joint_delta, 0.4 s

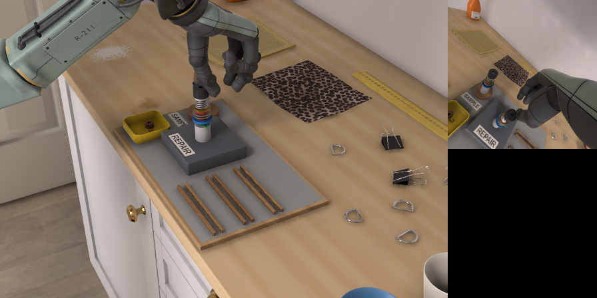R joints 7 9 117 18 -92 -24, 582 21 1036, 0 0 -100, 92 40 0, 20, tips 16 41 147, 31 80 149, 8 80 149, -14 49 77. Torso joints 781. Camera 369 -949 1582, 18 81 -56, 97 -23 -2

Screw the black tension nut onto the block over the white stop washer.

R493472533496495506514t504486503i500499500m500500500r500500500
